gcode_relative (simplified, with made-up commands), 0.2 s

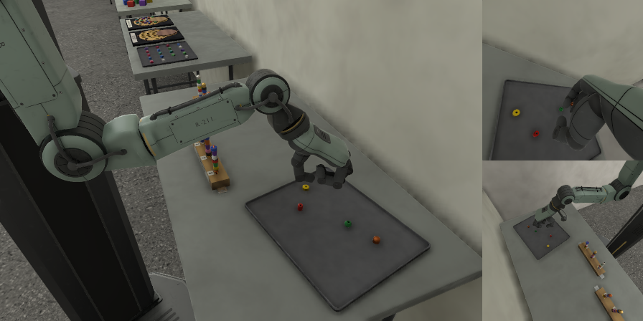R 350 426 105, -1 -1 -100, 76 65 -1, 10, tips 22 36 128, 23 77 130, 8 52 89, -13 48 79. Base. Camera 635 -65 594, -59 53 -61, 69 73 -3

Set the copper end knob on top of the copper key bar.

G91 G1 X45.1 Y7.3 Z-13.3 A-0.1 B0.0 C3.2 S9.7
